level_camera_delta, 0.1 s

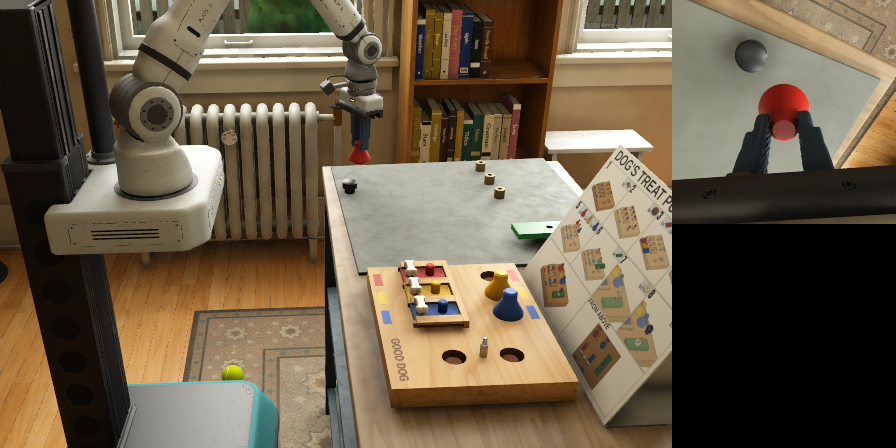R 57 641 1692, -1 100 0, -53 0 85, 23. Base. Camera 751, 0 45 89, 100 0 0

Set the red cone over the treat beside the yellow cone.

R524500450500512500478
